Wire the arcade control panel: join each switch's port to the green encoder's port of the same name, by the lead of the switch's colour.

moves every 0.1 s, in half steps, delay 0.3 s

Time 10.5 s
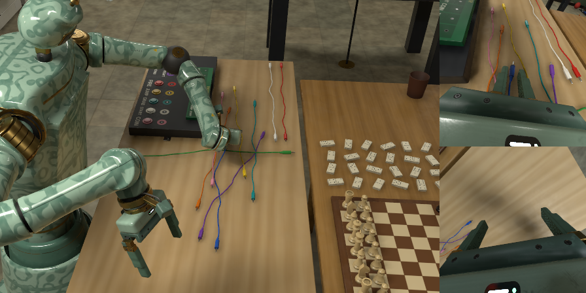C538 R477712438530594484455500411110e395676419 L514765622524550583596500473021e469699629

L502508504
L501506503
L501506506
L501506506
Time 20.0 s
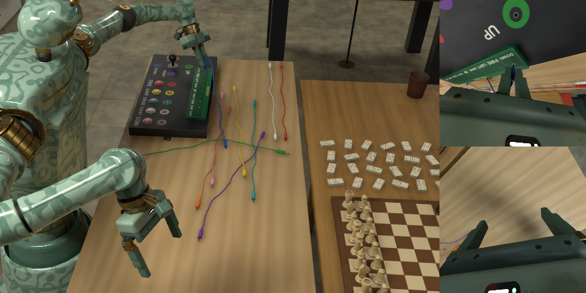C538 R477712438530594484455500411110e395676419 L489753718535585461575499567010e419691690

L497510501
L498518499
L498522499
L498522499e505518496
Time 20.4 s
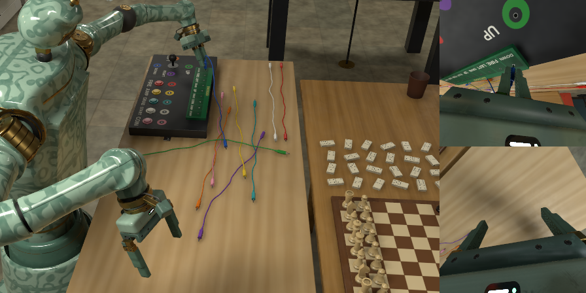C538 R477712438531594484455500411110e395676419 L489753718535585461575499567010e419691690

L497522501
hold
hold
hold
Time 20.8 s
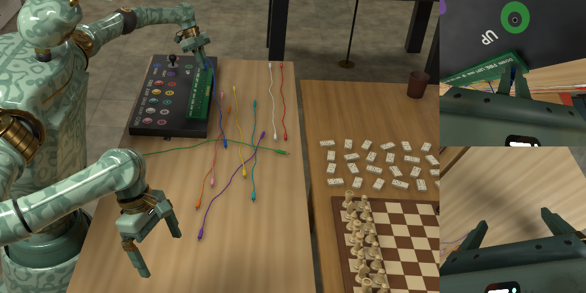C538 R477712438531594485455500411110e395676419 L489756718536585461574499567010e419693690

L498504499
L498496499
hold
hold
hold
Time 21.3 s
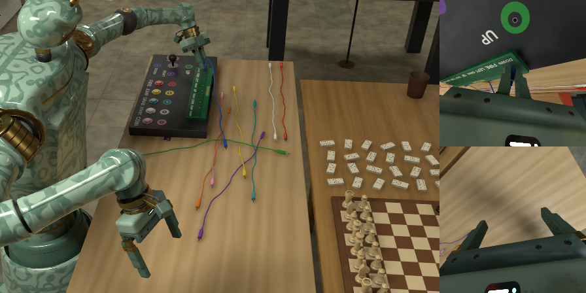C538 R477712438530594484455500411110e395676419 L489756718536585461574499567010e419694690

L498498499
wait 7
L498498499500500500510
hold
hold
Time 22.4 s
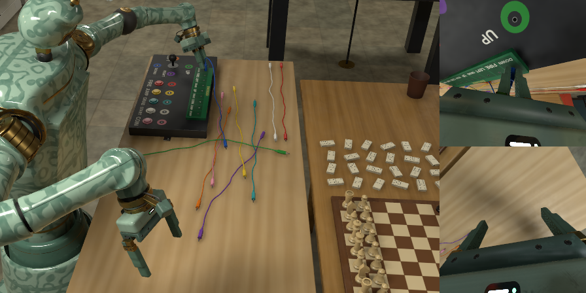C538 R477712438530594484455500411110e395676419 L489756718535586462575499567010e419693690

L500500500
L499496502
L492476509
L484456516501496503500
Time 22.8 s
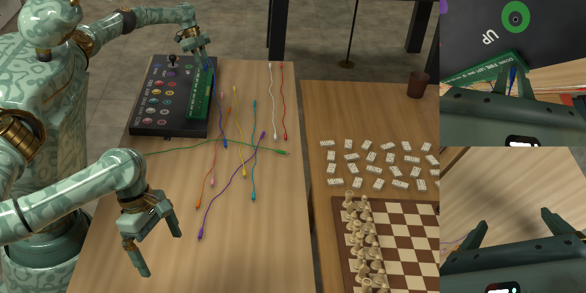C538 R477712438531594484455500411110e395676419 L489756718535586462574499567020e419693690

L484440513504486505500
L489430502508476510533
L496424485513464516500
L505430467514454522500
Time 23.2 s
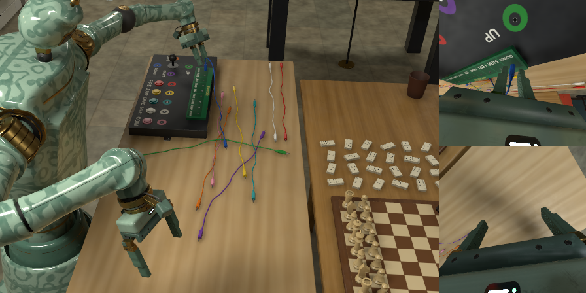C538 R477712438530594484455500411110e395676419 L487751720535586462574500568020e418691690

L511452445513450523500
L516476426512450525500
L515490418508450527500
L514498415505450528500
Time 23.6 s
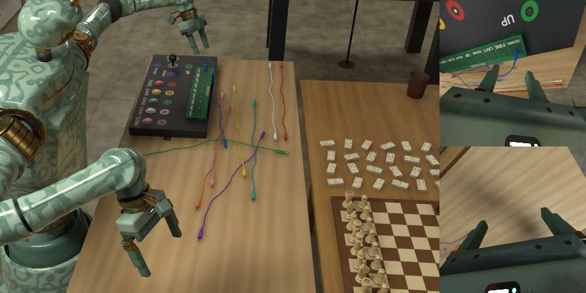C538 R477712438531594484455500411110e395676419 L487734716531593482549500587053e405683694

L514502413502450528500
L515502411501448530500
L513500410497448529500
L513500410494448530500e571502474
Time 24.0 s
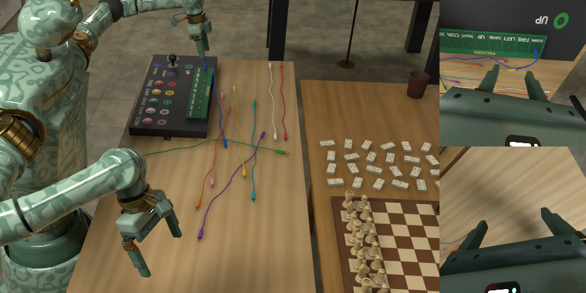C538 R477712438530594484455500411110e395676419 L490732700517598497518500598053e409684693

L512498409492448529500e572498469
L514496408491450528500e566496467
L513500407486450527500
L515498406485448526500
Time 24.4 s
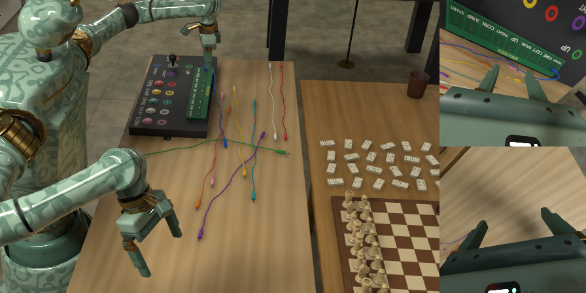C538 R477712438530594484455500411110e395676419 L493733680496600499480500598053e424687688

L515496404484450523500
L516496402481450521500
L518494403478448519500
L521496405476450517500
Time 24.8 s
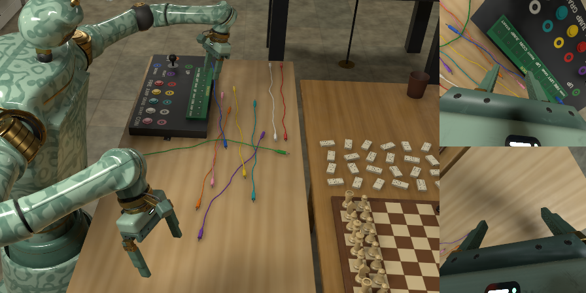C538 R477712438530594484455500411110e395676419 L496732660478596485444500583053e437686681

L522500404474450516500
L522508404474448514500
L524524412473448508500
L522542425472450505500
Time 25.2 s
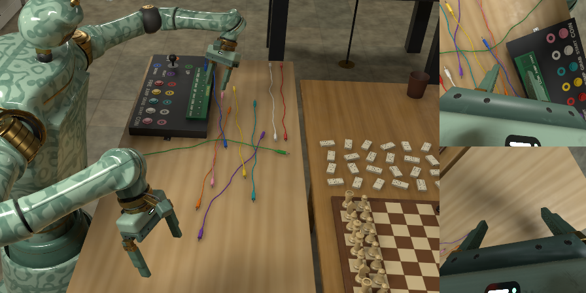C538 R477712438530594484455500411110e395676419 L501731638474589462417500556053e444686676

L518560445471450504500
L516576465470450501500
L514584480475456497500
L508584491482466495500
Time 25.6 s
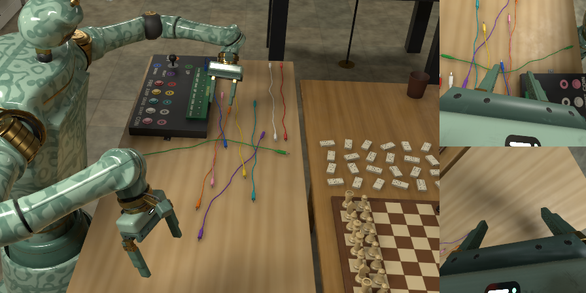C538 R477712438530594484455500411110e395676419 L506736619486577437402499521053e444692675

L504570498491480496500
L502550501
L500524500
L499508502
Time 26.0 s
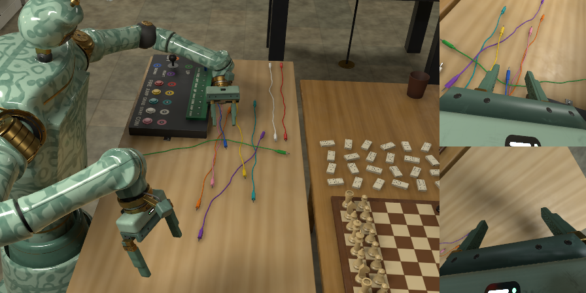C538 R477712438530594484455500411110e395676419 L508754612508564423401499489053e438702678

hold
hold
L500500500500500500466
L501502498
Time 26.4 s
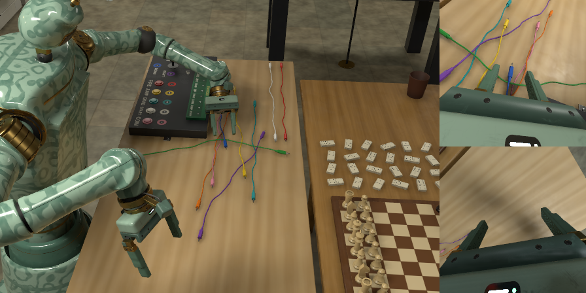C538 R477712438530594484455500411110e395676419 L509761612510563423401500486053e437705678

L502506497
L502510497503500499500
L502510497
L503508495
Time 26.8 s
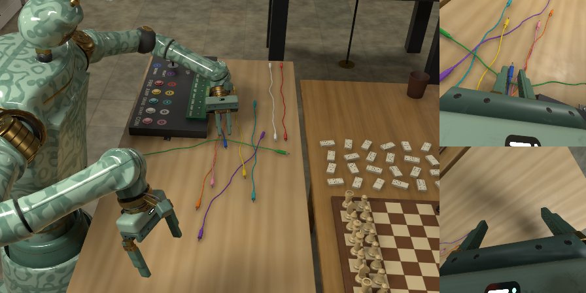C538 R477712438530594484455500411110e395676419 L509761612511563423401500486019e437706678

L503510495
L501510496
L498508496
L498508496
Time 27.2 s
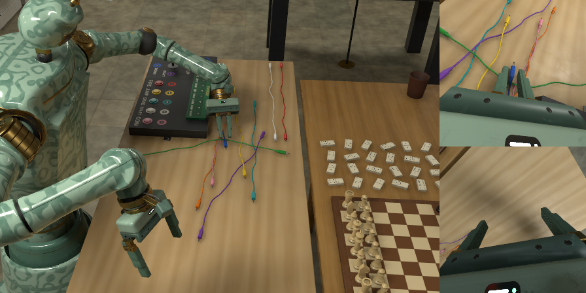C538 R477712438530594484455500411110e395676419 L510763611511564424401500486019e439707677

L498510496
hold
L500502500
L503500499
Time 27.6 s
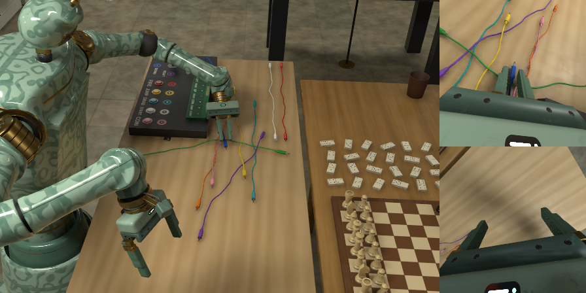C538 R477712438530594484455500411110e395676419 L510766610511564424401500486019e439708676

L507500500502500501500
L511498502
L511498502
L506498502
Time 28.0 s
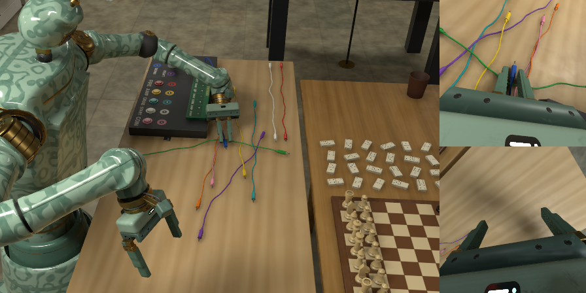C538 R477712438530594484455500411110e395676419 L510767610511564424401500486019e439708675

hold
hold
L496500499
hold
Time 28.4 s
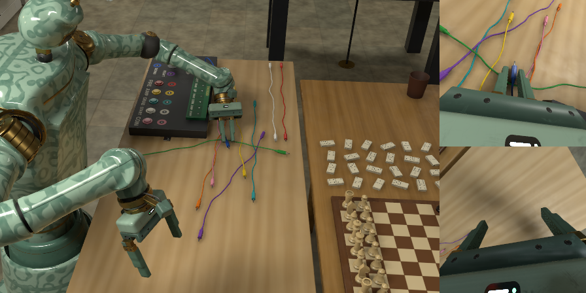C538 R477712438530594484455500411110e395676419 L512767610510564424401500486019e441709674

L497502498
L498506499
L499506497
L499506497
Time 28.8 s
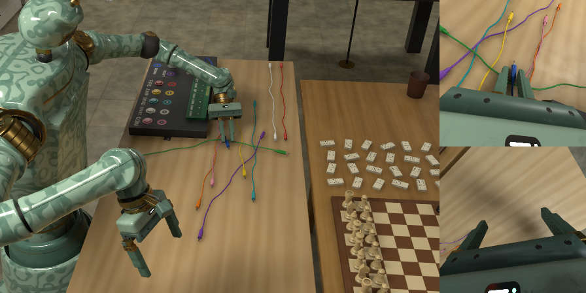C538 R477712438530594484455500411110e395676419 L512767610510564424401500486019e441709674

L498506496
L500498500
hold
hold
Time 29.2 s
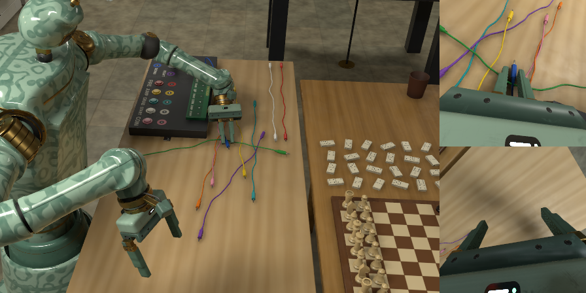C538 R477712438531594484455500411110e395676419 L511768610511564424401500486019e441709674

L497498501
hold
hold
L500500500500500500481
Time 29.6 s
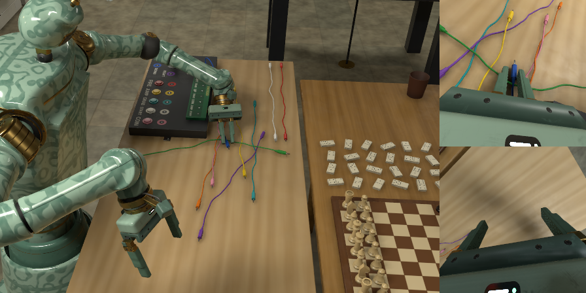C538 R477712438530594484455500411110e395676419 L512768610510564424401500486019e441709674

hold
hold
hold
hold
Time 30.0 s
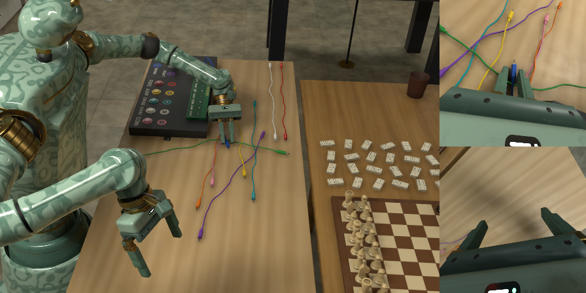C538 R477712438530594484455500411110e395676419 L511768610510564424401500486012e441709674

hold
L497470501
L496440502503500499500
L494412508512502501500
L490396515522504503500
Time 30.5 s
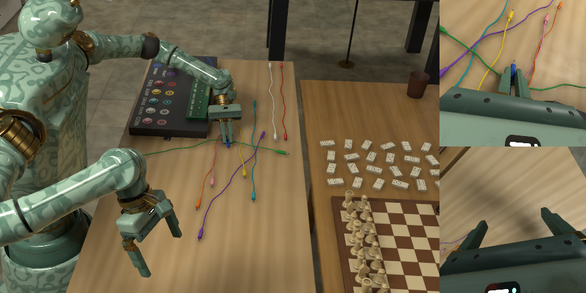C538 R477712438530594484455500411110e395676419 L511767610510564424401499486010e440708674

L485388521528504505500
L480388530531504504500
L468402553534504504500
L454422575534504504500
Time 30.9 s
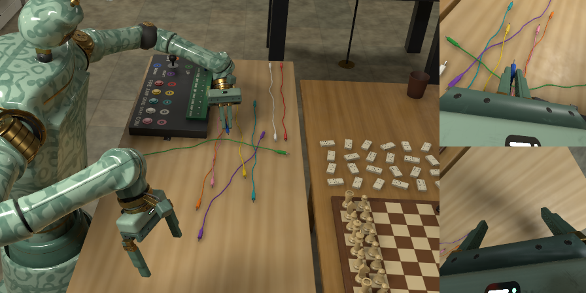C538 R477712438530594484455500411110e395676419 L510750612509571430401500487010e439699678

L442454596533504505500
L434482607533506505500
L430498612534506504500
L429502614534504504500
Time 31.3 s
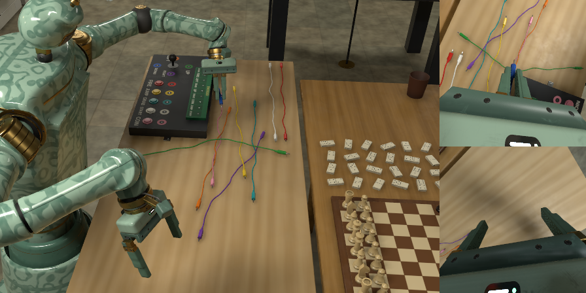C538 R477712438530594484455500411110e395676419 L502728625506587452400501490010e432685684

L431502615534504504500
L432504614534504504500
L432504614534504504500
L431502615534504504500
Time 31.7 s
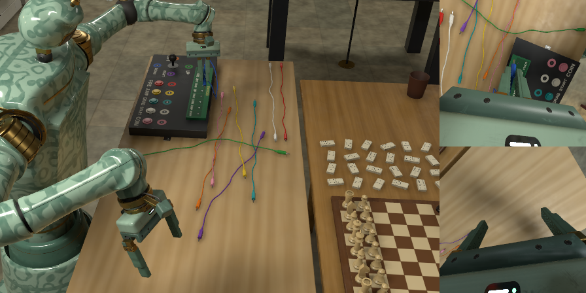C538 R477712438530594484455500411110e395676419 L487727650503597474400501493010e417683691

L429500614535504502500
L429500614535504502500
L431500615535504502500e430506503
L432500614535504502500e431512499
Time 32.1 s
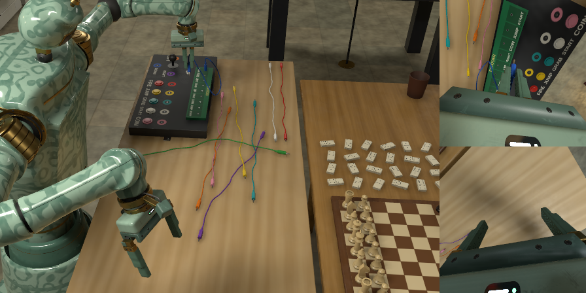C538 R477712438530594484455500411110e395676418 L475728671501600496400501496010e405683694

L432500614535504502500e428514495
L431500615535504502500e426514491
L432504614533504501500e427518486
L434514610533504501500e434526484
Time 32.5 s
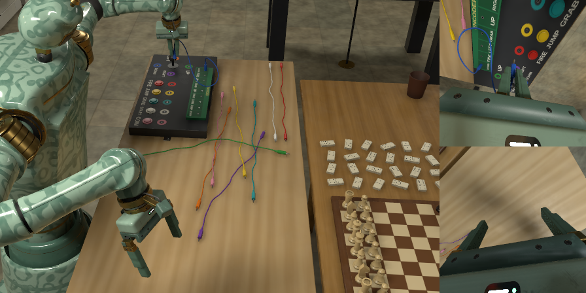C538 R477712438531594484455500411110e395676419 L458728699501597525400501500010e384685694

L443542594533504501500
L455566576532504500500
L473572547522504500500e472524488
L488568521510504500500e486520493
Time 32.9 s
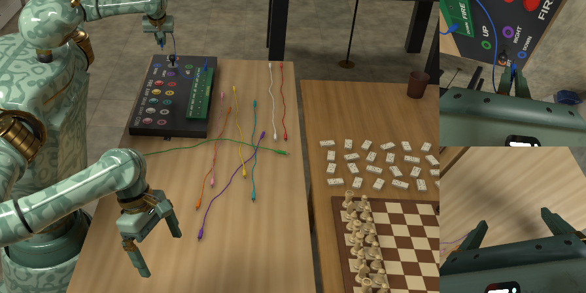C538 R477712438530594485455500411110e395677418 L446729720502589545400501503010e373689692

L493558510
L495546504
L497526501500500500500
hold
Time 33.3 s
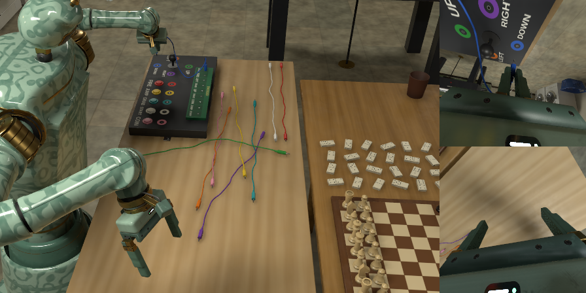C538 R477712438530594484455500411110e395677418 L440745732504581558400501505010e366694689

hold
hold
L501506503
L501512503
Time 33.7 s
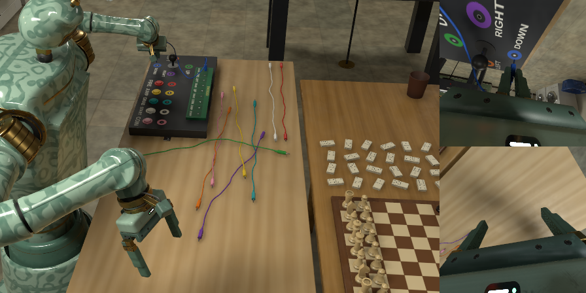C538 R477712438531594484455500411110e395677419 L439750732504581558400501505010e366694689

L502512501
L500510500
L500508500
L500508500
